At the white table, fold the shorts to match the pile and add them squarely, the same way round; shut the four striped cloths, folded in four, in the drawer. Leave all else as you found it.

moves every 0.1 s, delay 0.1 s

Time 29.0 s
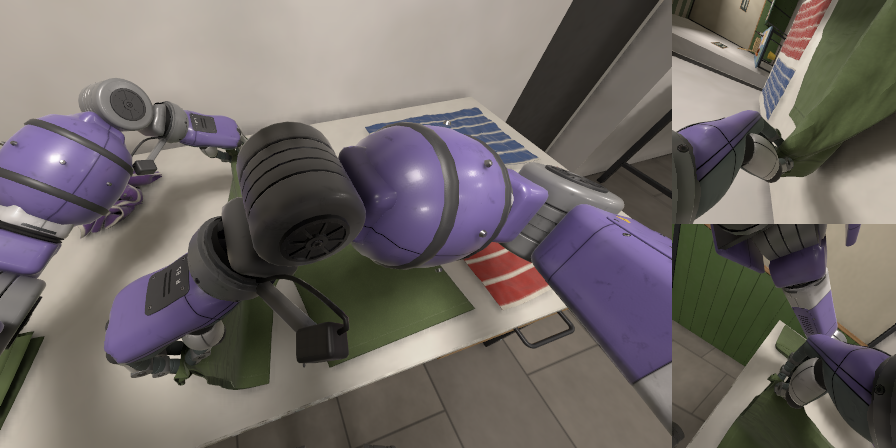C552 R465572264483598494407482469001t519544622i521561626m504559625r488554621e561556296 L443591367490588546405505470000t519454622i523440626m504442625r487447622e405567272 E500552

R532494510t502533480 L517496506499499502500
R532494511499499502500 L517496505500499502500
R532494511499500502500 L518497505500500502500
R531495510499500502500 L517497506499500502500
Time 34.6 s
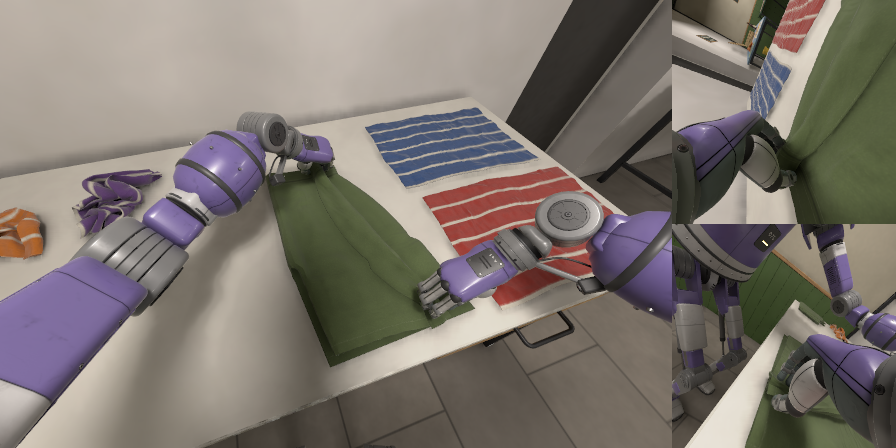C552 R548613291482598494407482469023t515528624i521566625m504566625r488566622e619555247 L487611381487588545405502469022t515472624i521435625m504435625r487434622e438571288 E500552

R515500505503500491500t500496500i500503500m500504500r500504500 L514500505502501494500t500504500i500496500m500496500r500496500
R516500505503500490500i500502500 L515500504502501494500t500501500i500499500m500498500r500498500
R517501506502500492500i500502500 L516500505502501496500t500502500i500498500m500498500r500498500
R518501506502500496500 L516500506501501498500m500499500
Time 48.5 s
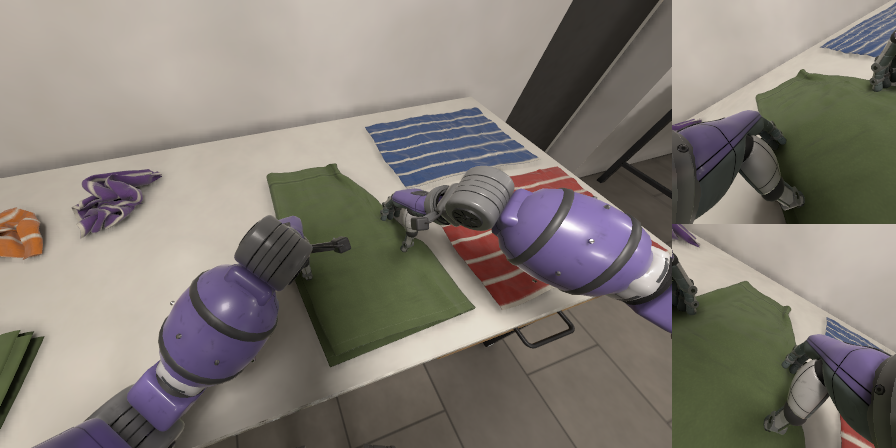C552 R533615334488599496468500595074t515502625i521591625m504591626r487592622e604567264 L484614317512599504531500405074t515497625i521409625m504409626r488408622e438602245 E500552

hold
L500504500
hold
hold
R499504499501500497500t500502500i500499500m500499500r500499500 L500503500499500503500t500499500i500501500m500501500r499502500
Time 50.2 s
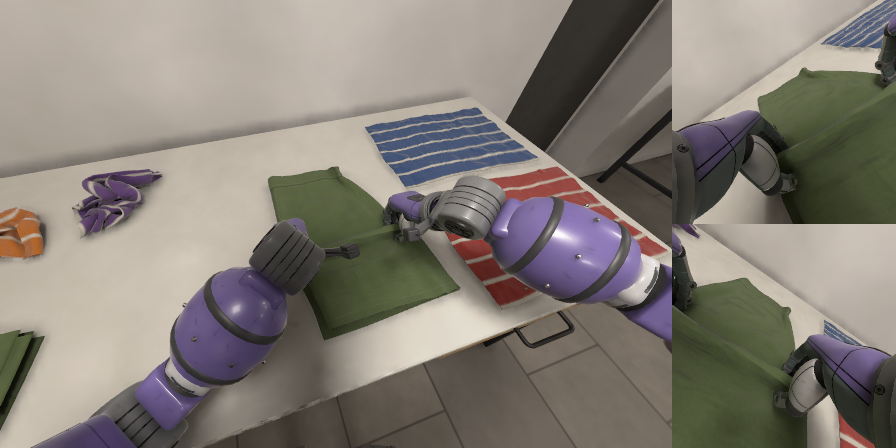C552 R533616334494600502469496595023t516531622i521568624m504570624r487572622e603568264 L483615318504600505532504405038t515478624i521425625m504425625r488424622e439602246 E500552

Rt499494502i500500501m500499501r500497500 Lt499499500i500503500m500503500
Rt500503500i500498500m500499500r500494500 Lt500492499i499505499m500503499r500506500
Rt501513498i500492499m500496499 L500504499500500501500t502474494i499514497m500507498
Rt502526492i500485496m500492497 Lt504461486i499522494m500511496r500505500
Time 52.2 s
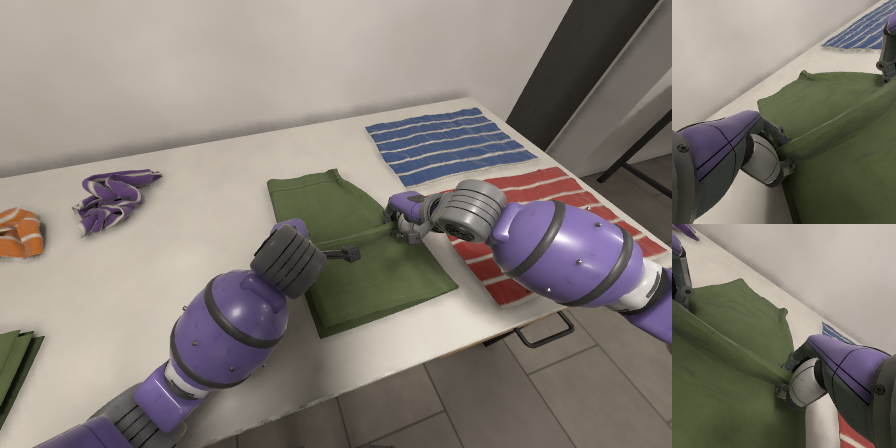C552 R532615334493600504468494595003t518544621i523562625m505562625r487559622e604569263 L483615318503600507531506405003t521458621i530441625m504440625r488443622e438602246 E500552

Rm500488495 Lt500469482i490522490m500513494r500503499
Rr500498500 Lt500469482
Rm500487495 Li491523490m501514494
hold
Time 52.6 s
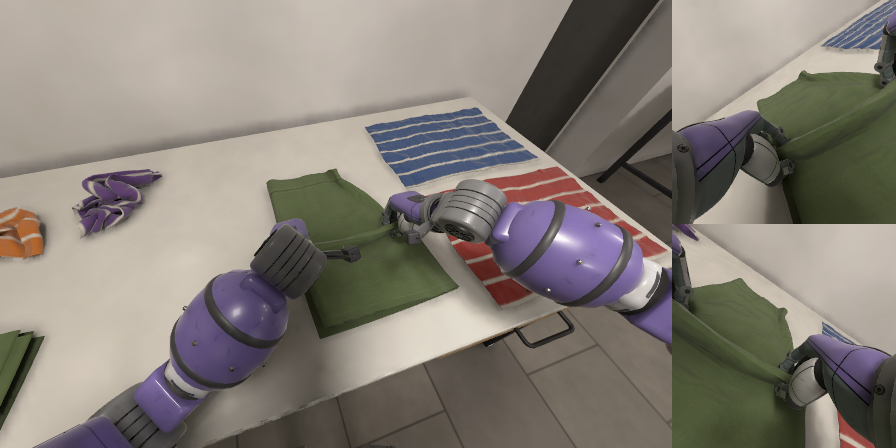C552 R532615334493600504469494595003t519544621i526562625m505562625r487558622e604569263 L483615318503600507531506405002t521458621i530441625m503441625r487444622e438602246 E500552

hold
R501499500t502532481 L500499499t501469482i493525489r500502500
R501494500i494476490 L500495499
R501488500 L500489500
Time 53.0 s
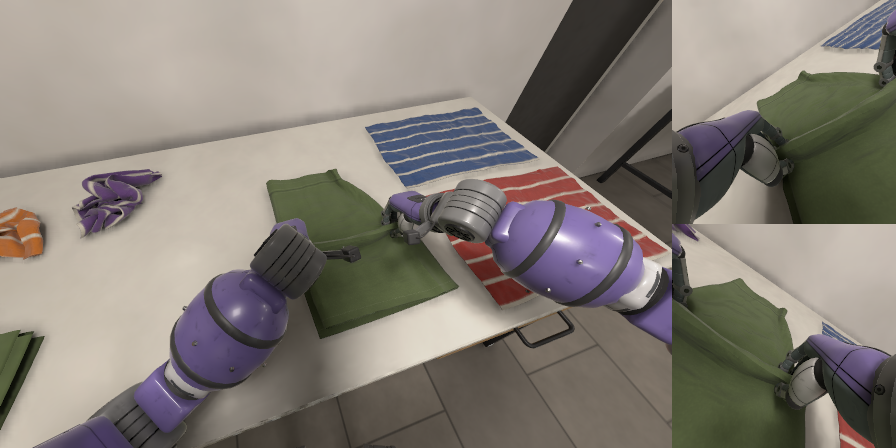C552 R532615334493600504469494595003t519544621i526562625m504561625r487557622e604568263 L483615317503600507531506405002t519457621i526439626m503441625r487445622e439602246 E500552

R501482500r500498499 L500483500t501468482
R500480500i494476489m501487494 L500480500501500500500i494526488m502513494r500501500
R500480500501500500500t503533480 L500480500m502514494e502496512
R500480500502500501500 L500480500502500501500t502468481i495527488r500502500
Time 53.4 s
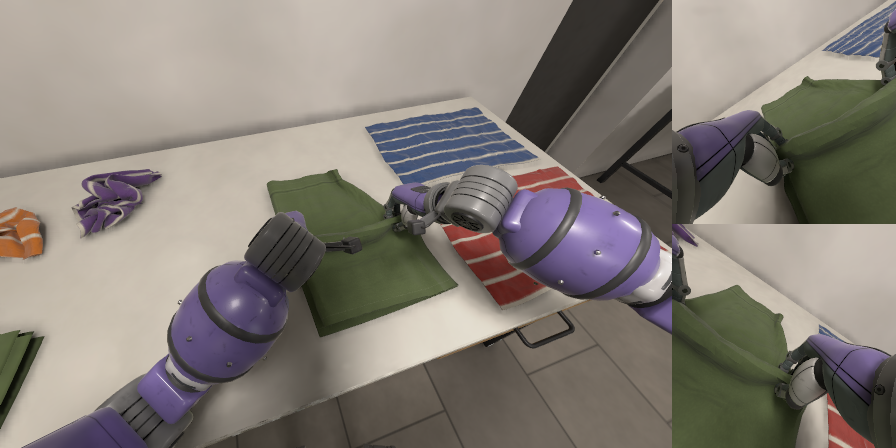C552 R533608334493600504469494595003t518543622i525561625m504561625r487556622e605566264 L483609317503600507531506405002t519457621i524438626m503442625r487446622e440601248 E500552

R501480500502500501500i495475489 L500480500i498528487
R500481499502500501500 L500480500502499501500i498529487
R500481499 L500481500
R500480500502500500500m500487494 L500481499502500500500
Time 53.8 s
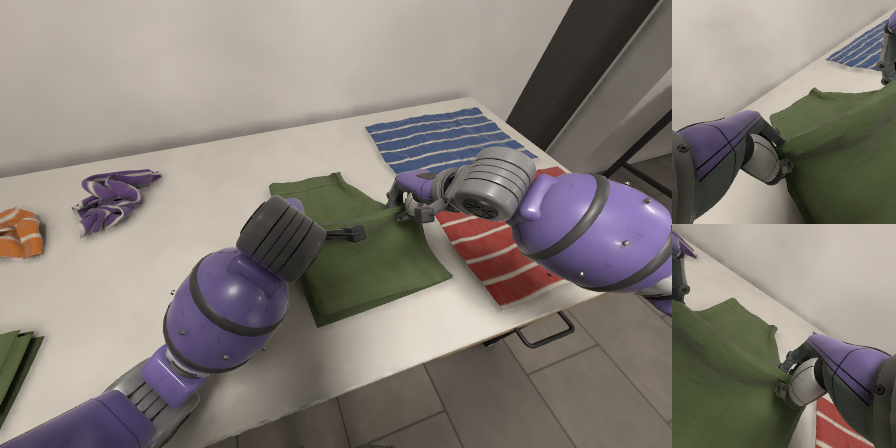C552 R533600334492599507469491595003t519543622i526561625m505561625r487556622e606564264 L483600317502599510532509406001t519456621i522438626m505442625r487448622e441599253 E500552

R501480500502500501500e504490502 L500480499502500501500e518502501
R501481500502500501500e504490502 L500480500502500501500e533506493
R501482500502500501500 L501482500502500501500e536505490
R500485500 L500486499502500501500e528503493
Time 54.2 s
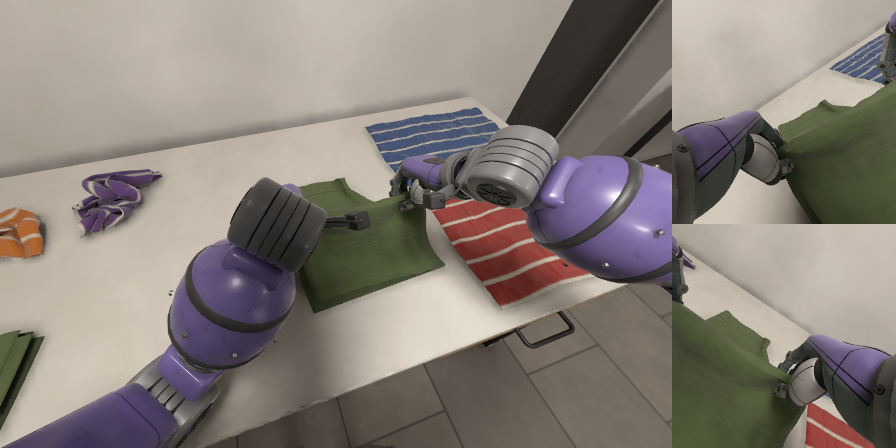C552 R533591334491599510469488594003t519543622i526561625m505561625r487556622e607560265 L483591317501599513531512406001t519456621i521438626m505443625r487448622e450600254 E500552

R500489499501500500500 L499489499e518501497
R500494500 Le510500499
L500498500
hold
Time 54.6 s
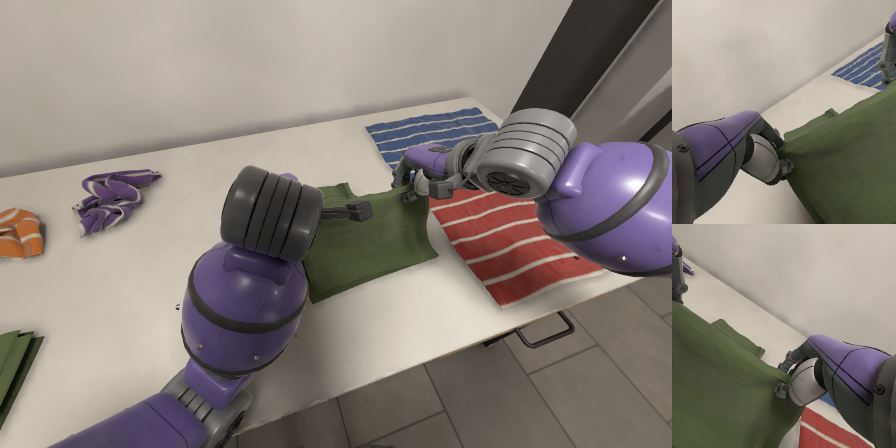C552 R533587334491599511469486594003t519543622i526561625m505561625r487556622e608558266 L483587317501599515531514406001t519456621i521438626m505443625r487448622e458600253 E500552

hold
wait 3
R500494500502500501500 L500494501502499500500e504499501
R500488501503500501500 L499488502503499501500e508498502
R499481502505500501500 L499481502505500502500e512497504
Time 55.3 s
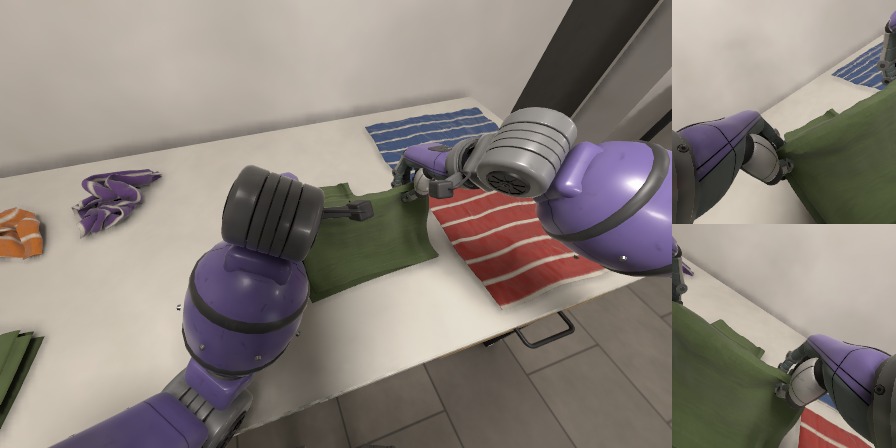C552 R533586334490599512469485594003t519543622i526561625m505561625r487556622e608558266 L483586317500599516532515406001t519456621i521438626m505443625r487448622e459600253 E500552

R499476503506500502500 L499476503506500502500e514496507
R499474503507500502500 L499474503507500502500e514494509
R499473503507500502500 L499474503507500502500e513493510
R499473504507500502500 L499473503507500503500t502468481e512493511
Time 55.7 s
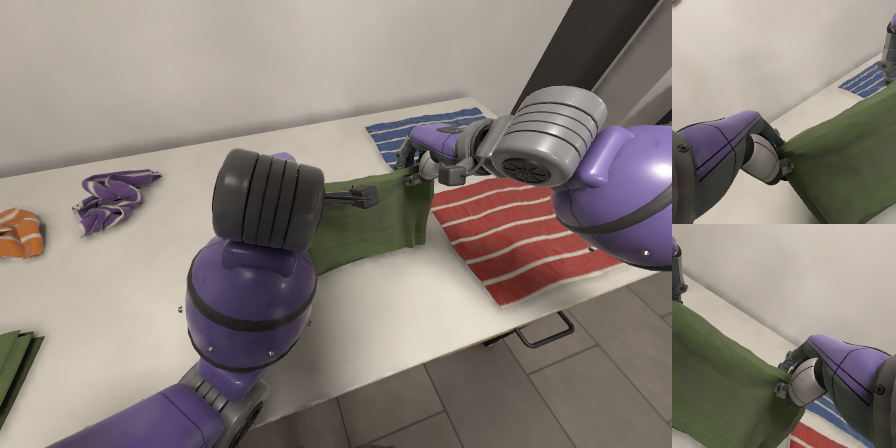C552 R532576335488597521470477592003t519543622i526561626m505561625r487556622e609556266 L483576319498597524531523408001t519456621i521438626m505443625r487448622e465598255 E500552

R499474504507500503500 L499473504507499503500e511491512
R498474505506500502500 L498474506506499502500e509490514
R498475507505500502500r501498500 L497475507506500502500m500514494e508490515
R497476510505500502500 L496476509505500502500
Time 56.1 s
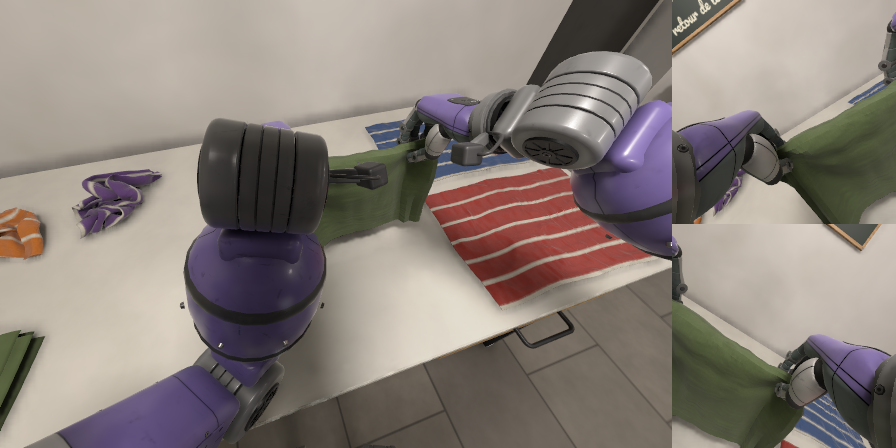C552 R532565338485594530471467590003t519543622i526562626m505561625r487556622e609553267 L482565321494594533531533411001t519456621i521437626m505443625r487448622e469595261 E500552

R496476511505500502500 L496477511504500501500
R496476511505500501500 L497476512505500501500
R496476511505500501500 L496476511505500501500i499530487r500501500
R496476511505500501500 L496476511505499502500
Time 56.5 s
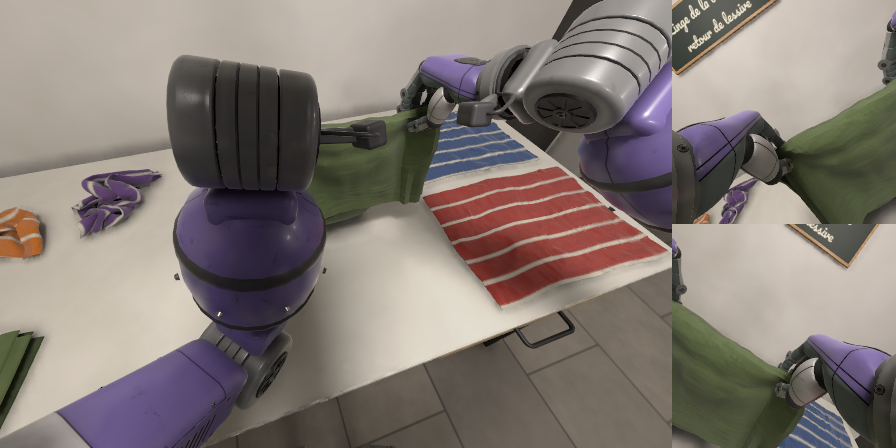C552 R530554342482591537472460587003t519544622i526562626m505561625r488555622e607551271 L480554326492591540530540413001t518456621i521437626m503443626r487448622e472589268 E500552

R497477511504500501500 L497477511504499502500
R497482509503500501500 L497482509503500501500t503467480m502514493e498488514
R498486507503501501500 L498486506503500500500e496491511
R499493503 L499492503502500500500
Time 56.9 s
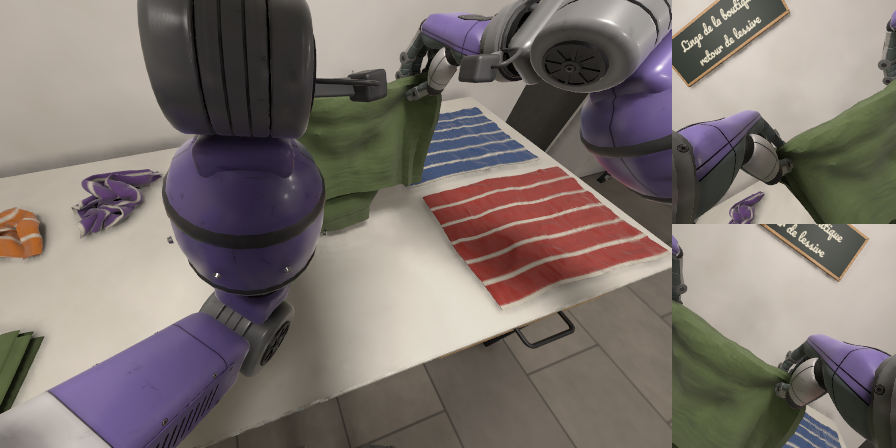C552 R528545347481589542473454585002t519544622i526562626m505561625r488555622e604549276 L479545330490589545529546416001t518456622i520438627m503444626r487449622e472583275 E500552

hold
hold
hold
hold
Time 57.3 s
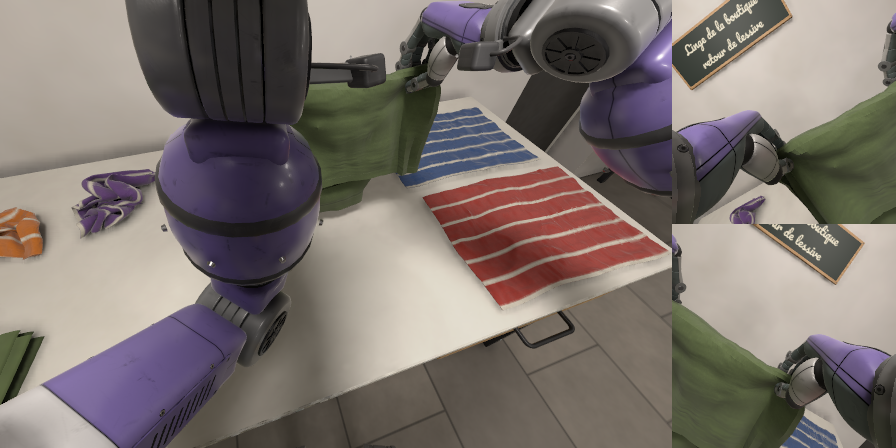C552 R528543348481588543474453584002t519544622i526562626m505561625r488555622e603549277 L479543331490588546529547417001t519456622i520438627m504444626r487449622e471582277 E500552

hold
hold
hold
hold
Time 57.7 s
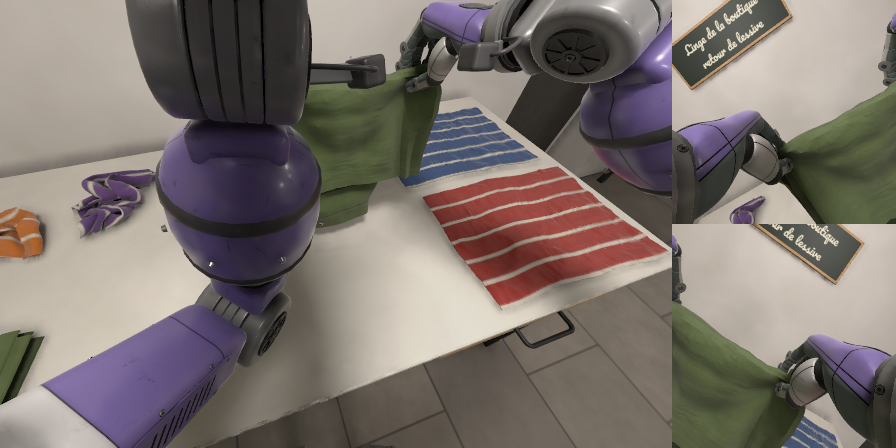C552 R528543348481588543473453584002t519544622i526562626m505561625r488555622e603549276 L479543331490588546529547417001t519456622i520438627m504444626r487449622e471582277 E500552

hold
hold
R500499500
hold
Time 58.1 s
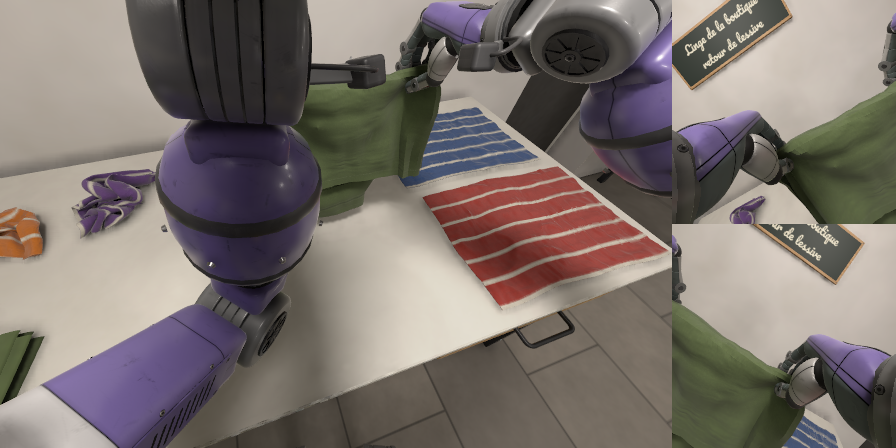C552 R528543348481588543473453584002t519544622i526562626m505561625r488555622e603549276 L479543331490588546529547417001t519456622i520438627m504444626r487449622e471582277 E500552

hold
hold
hold
hold
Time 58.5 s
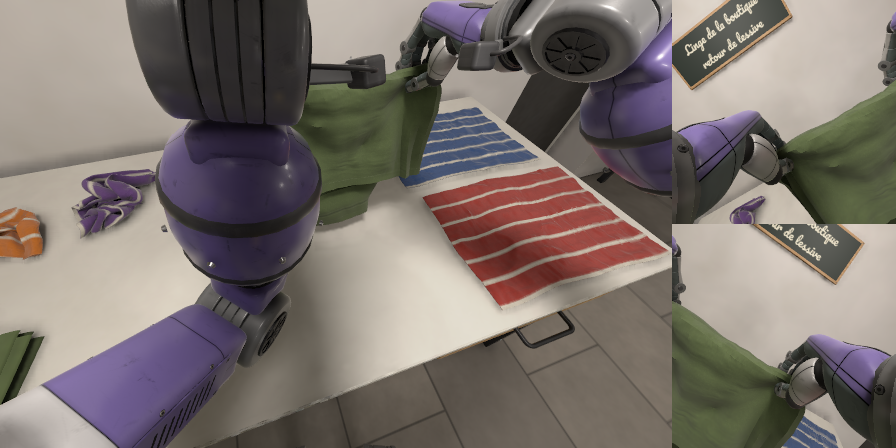C552 R528543348481588543474453584002t519544622i526562626m505561625r488555622e603549277 L479543331490588546529547417001t519456622i520438627m504444626r487449622e471582277 E500552

hold
hold
hold
hold
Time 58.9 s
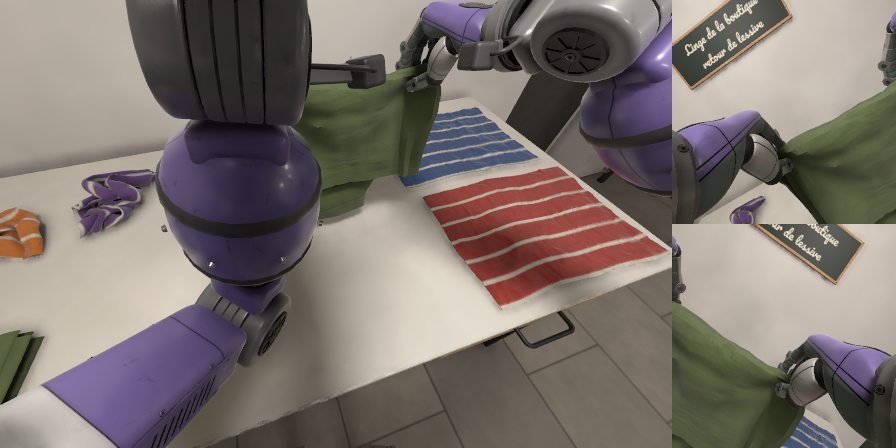C552 R528543348481588543473453584002t519544622i526562626m505561625r488555622e603549277 L479543331490588546529547417001t519456622i520438627m504444626r487449622e471582277 E500552

hold
hold
hold
hold
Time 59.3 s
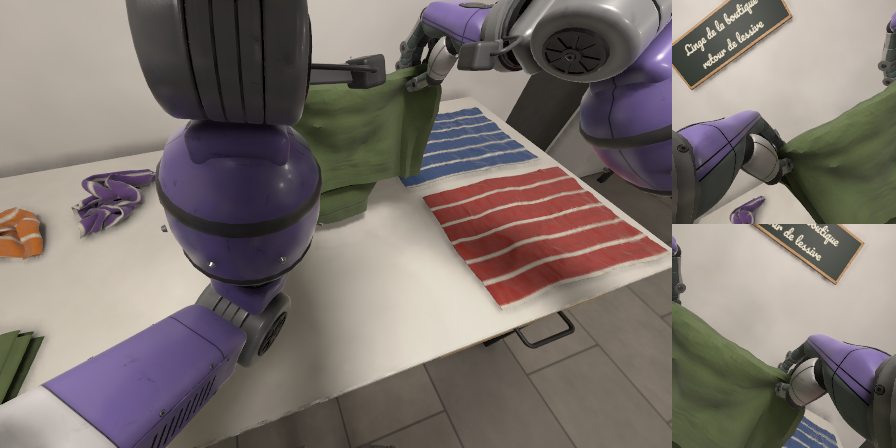C552 R528543348481588543473453584002t519544622i526562626m505561625r488555622e603549277 L479543331490588546529547417001t519456622i520438627m504444626r487449622e471582277 E500552

hold
hold
hold
hold
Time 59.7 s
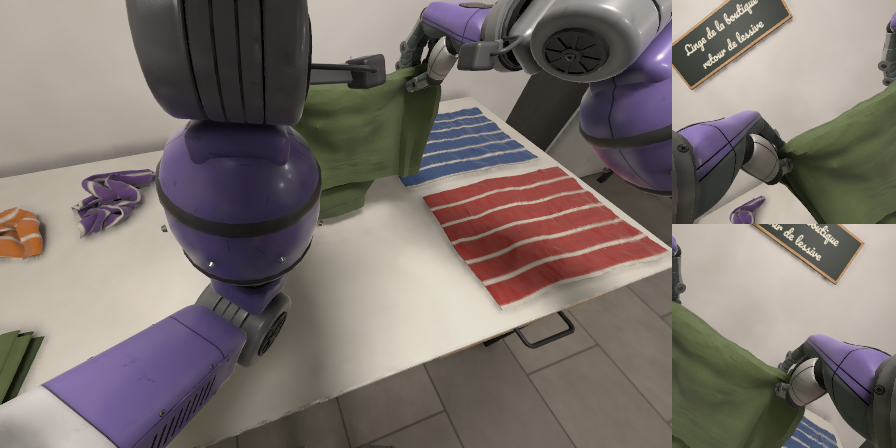C552 R528543348481588543473453584002t519544622i526562626m505561625r488555622e603549277 L479543331490588546529547417001t519456622i520438627m504444626r487449622e471582277 E500552

hold
hold
hold
hold
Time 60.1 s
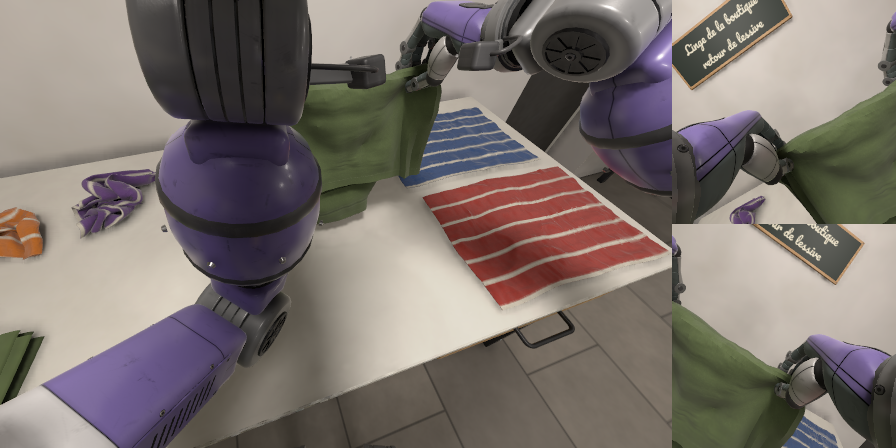C552 R528543348481588543473453584002t519544622i526562626m505561625r488555622e603549277 L479543331490588546529547417001t519456622i520438627m504444626r487449622e471582277 E500552

hold
hold
hold
hold
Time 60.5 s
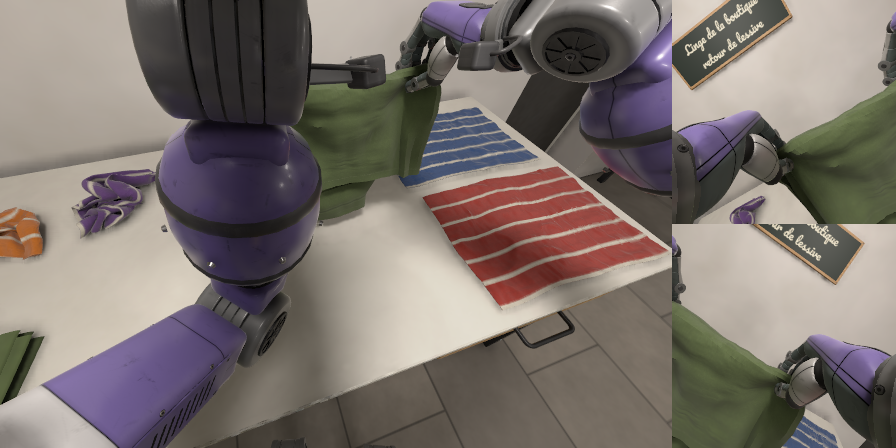C552 R528543348481588543473453584002t519544622i526562626m505561625r488555622e603549277 L479543331490588546529547417001t519456622i520438627m504444626r487449622e471582277 E500552

B499502502
B496505506
B493509511
B491513516
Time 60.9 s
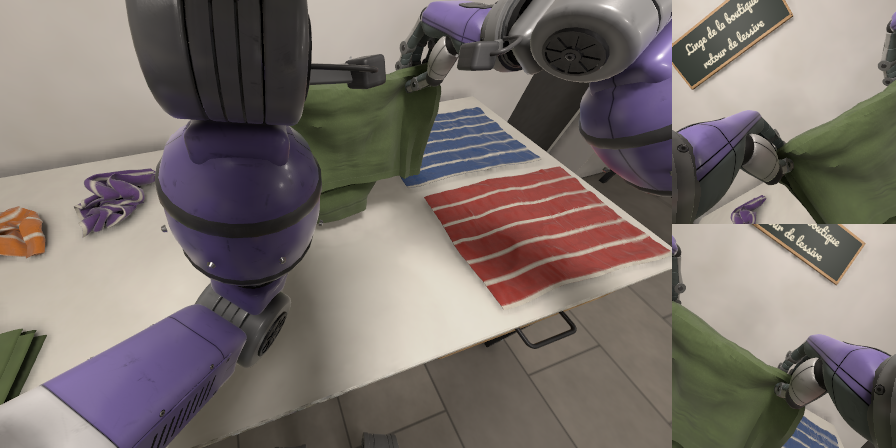C552 R528543348481588543474453584002t519544622i526562626m505561625r488555622e603548276 L479543331490588546529547417001t519456622i520438627m504444626r487449622e471582276 E500552

B489517521
B486521525
B484524528
B481527532
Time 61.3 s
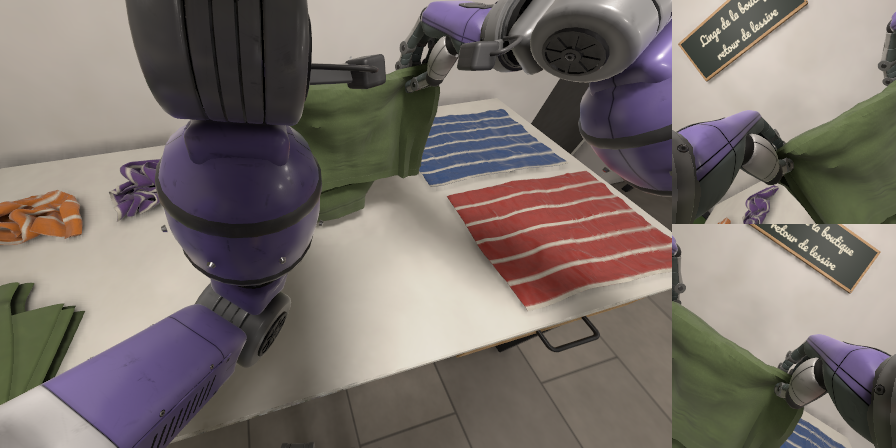C552 R528543348481588543474453584002t519544622i526562626m505561625r488555622e603548276 L479543331490588546529547417001t519456622i520438627m504443626r487449622e471582276 E500552

B479529535
L499500499 B478531537
B477534540
B476535542
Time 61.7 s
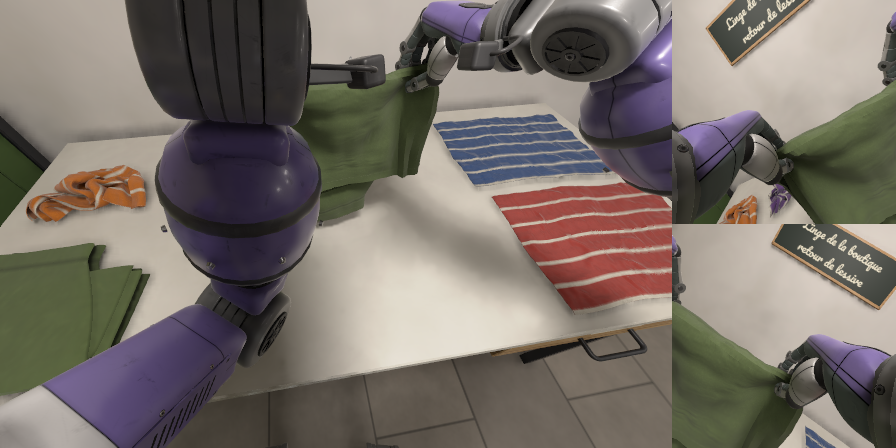C552 R528543348481588543473453584002t519544622i526562626m505561625r488555622e603549277 L479543331490588546529547417001t518456622i520438627m504443626r487449622e471582277 E500552

B474537545
B473537546
B474537544
B474537544
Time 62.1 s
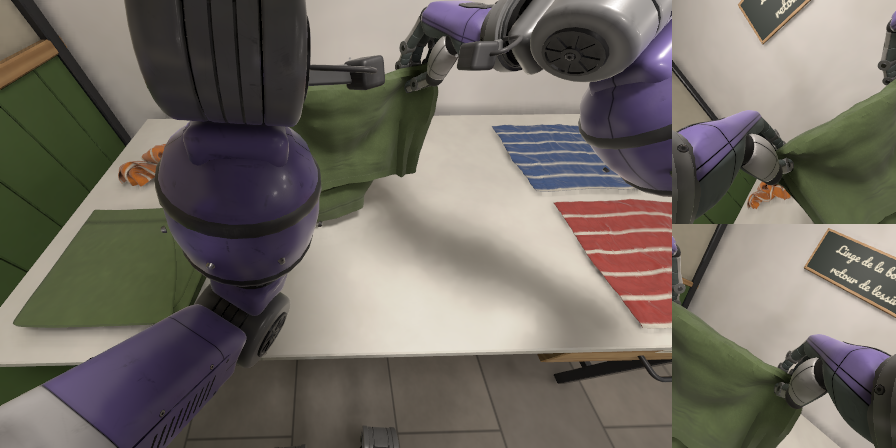C552 R528543348481588543473453584002t519544622i526562626m505561625r488555622e604549277 L479543331490588546529547417001t518456622i520438627m504443626r487449622e472582277 E500552

B474537544
B474535543
B476534541
B477532539
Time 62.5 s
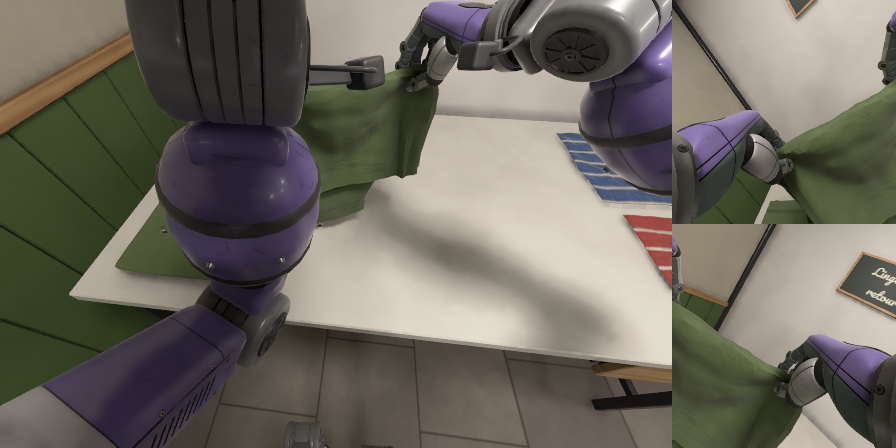C552 R528543348481588543473453584002t519544622i526562626m505560625r488555622e604549277 L479543331490588546529547417001t518456622i520438627m504443626r487449622e472583276 E500552

B479530537
B480528534
B483525530
Rm500487494 B485522527
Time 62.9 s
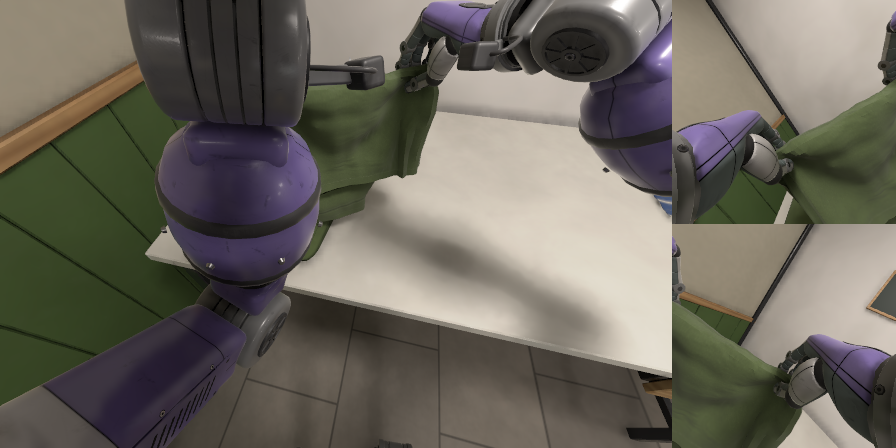C552 R528543348481588543474453584002t520544622i526562626m505560625r488555622e604549277 L479543331490588546529547417001t518456622i520438627m504443626r487449622e472583277 E500552

B487519523
B489516519
B492512514
B495508509
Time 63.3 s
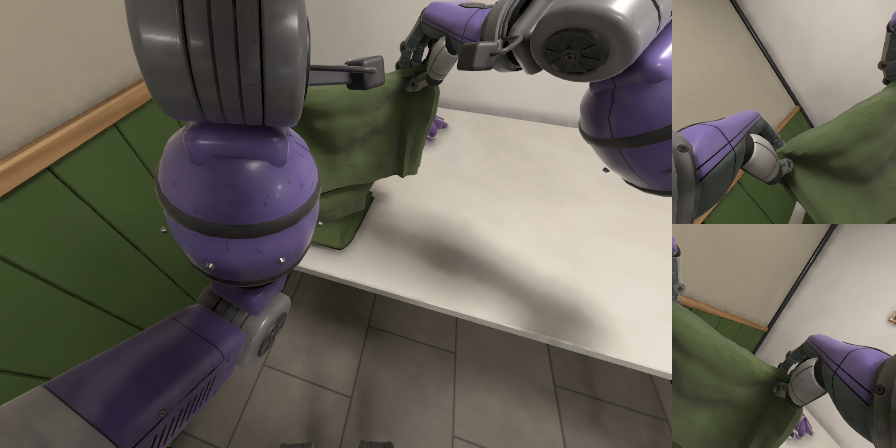C552 R528543348481588543474453584002t520544622i526562626m504560625r488554622e604549277 L479543331490588546529547417001t518456622i520438627m504443626r487449622e472583277 E500552

hold
hold
hold
hold
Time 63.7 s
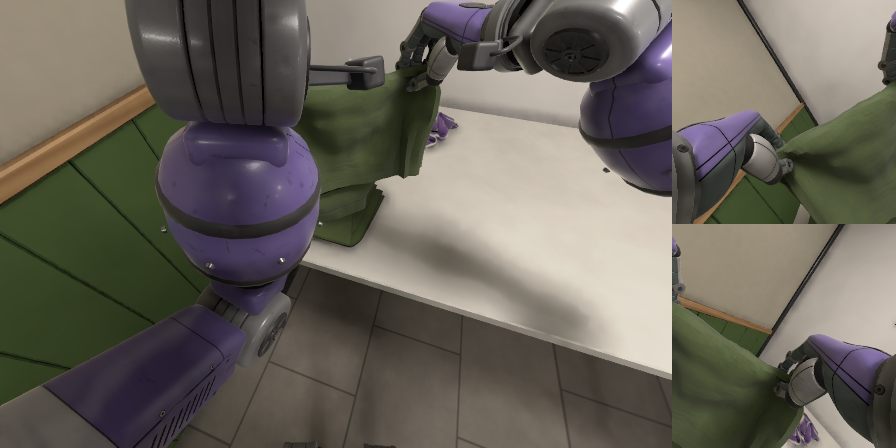C552 R528543348481588543474453584002t520544622i526562626m504560625r488554622e603549277 L479543331490588546529547417001t518456622i520438627m504443626r487449622e471583277 E500552

hold
hold
hold
hold
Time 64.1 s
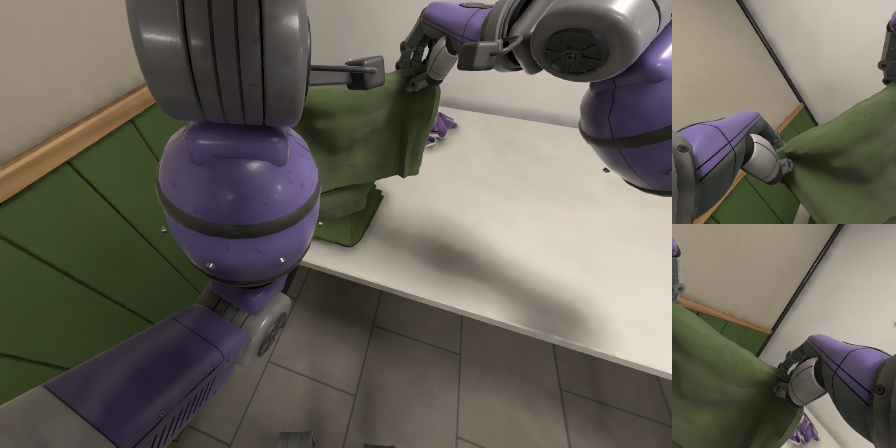C552 R528543348481588543474453584002t520544622i526562626m504560625r488554622e603549277 L479543331490588546529547417001t518456622i520438627m504443626r487449622e471583277 E500552

hold
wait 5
R499500503500502500500 L499500506500501500500
R499500506500503500500 L497500512500503500500e490499505
R498499510500505500500 L495500519500506500500e481497509
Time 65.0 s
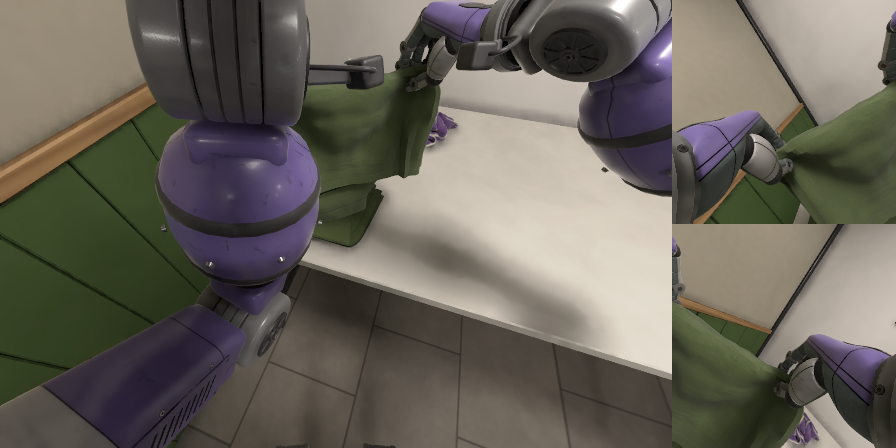C552 R528543348481588543475453585002t520544622i526562626m504560625r488554622e603549277 L478543332490588546528547416001t518456622i520438627m504443626r487449622e471582277 E500552

R497499512500507500500 L494499525500507500500e477495510
R496500513500508500500 L493498528500508499500e475494510
R497500513500508500500 L493498528501508499500e474494510
R497499514500508500500 L493499528501508500500e474494509
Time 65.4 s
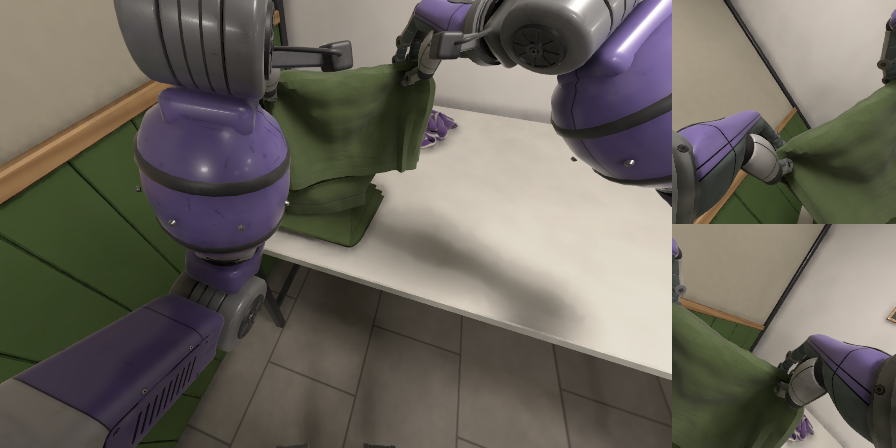C552 R527543353485588545483453587002t519544622i526562626m504560625r488554622e598549281 L476543342495588546520546414001t518456622i520438627m504443626r487449622e462581281 E500552

R497499514500508500500 L494499527501508500500e474492508
R496499513501508500500t502533480 L494498527501508499500e474491508
R495500513501508500500 L495499528500508499500e475490508
R495500514500507500500 L496500528500508500500e476489507
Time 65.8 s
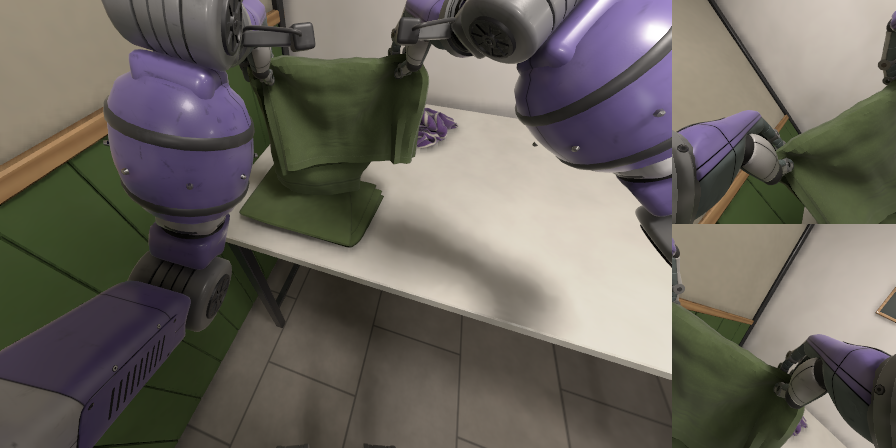C552 R526543359491588546493453588002t519544622i526562626m504560625r488554622e592549286 L474543354500588547509547412001t519456622i520438627m504444626r487449622e451577285 E500552

R496499514500507499500 L495499529501508500500e476487506
R496499514500508499500 L495499528501508500500e477486506
R495500514501508500500 L496499527501507499500e479486506
R495500514501508500500 L496500528500507499500e486487506
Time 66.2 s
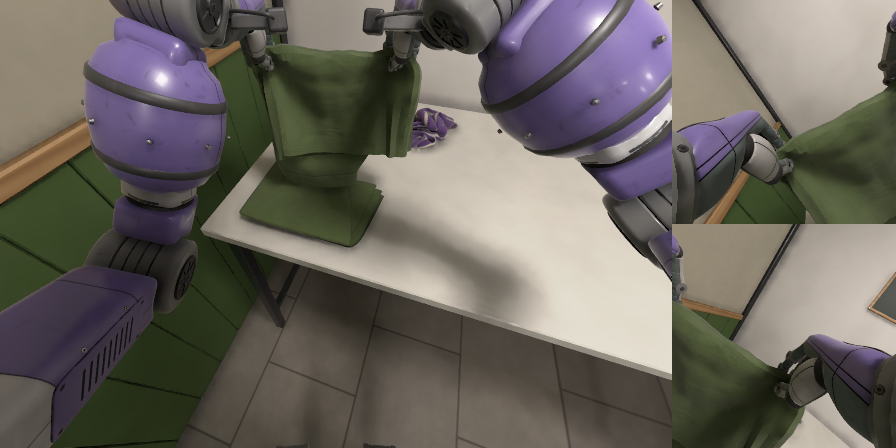C552 R524543366496588547503453588002t519544622i526562626m504560625r488555622e585548291 L472543367506588546499547412001t519456622i520438627m504444626r487449622e441571288 E500552

R495499514500507500500 L496500529500508500500
R496499514500507500500 L496499529501508500500
R495500514500508500500 L497499528501507500500
R494500514501508500500 L497500528501507500500
